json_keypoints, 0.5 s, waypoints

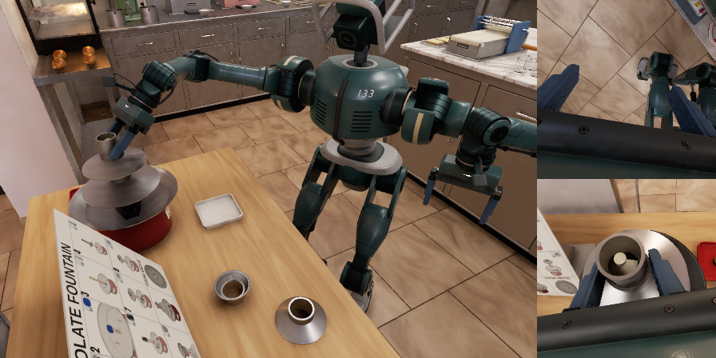R 645 -364 267, 74 -18 -65, -24 -97 0, 53. L 279 359 151, 0 0 -100, 0 -100 0, 110. Base. Camera 1003 349 668, -66 -47 -58, -56 83 -2
{"right": {"points": [556.4, -342.3, 345.2, 654.0, -328.5, 267.6, 636.6, -399.3, 267.3]}, "left": {"points": [278.6, 359.0, 270.6, 279.2, 293.7, 150.7, 279.1, 423.7, 150.5]}, "base": [0.0, 0.0, 0.000]}

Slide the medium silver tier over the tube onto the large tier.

{"right": {"points": [555.9, -342.5, 321.5, 653.0, -330.5, 243.8, 636.5, -397.5, 243.6]}, "left": {"points": [278.6, 359.1, 270.7, 279.1, 293.8, 150.8, 279.0, 423.8, 150.5]}}
